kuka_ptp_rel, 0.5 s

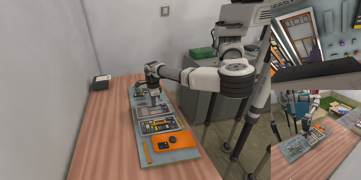R joints -64 91 100 128 96 81 -64, 618 4 34, 0 0 -100, 0 -100 0, 0. Torso joints 686. Base. Camera 750 642 544, -5 -85 -53, -99 12 -11

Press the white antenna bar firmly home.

PTP_REL {A1 0.65, A2 -1.32, A3 2.56, A4 -1.24, A5 2.25, A6 -1.29, A7 0.19}
SET_torso({t1 -1.0})
